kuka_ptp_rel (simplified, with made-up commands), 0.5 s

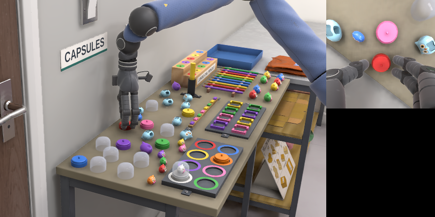R joints 1 130 -19 95 -68 38 35, 517 -826 813, 1 -1 -100, 49 87 0, 51, tips 0 -38 177, 15 36 178, -15 36 178. Torso joints 296. Base. Camera 1520 265 1452, -68 -63 -37, -69 72 5

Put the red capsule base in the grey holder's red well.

PTP_REL {A1 -0.20, A2 -0.38, A3 -0.06, A4 0.08, A5 0.16, A6 -0.29, A7 0.14}
GRIP(41.6)
SET_thumb({thumb_x 0.0, thumb_y 6.2, thumb_z 0.1})
SET_index({index_x 0.0, index_y -5.9, index_z 0.1})
SET_middle({middle_x 0.0, middle_y -5.5, middle_z 0.1})
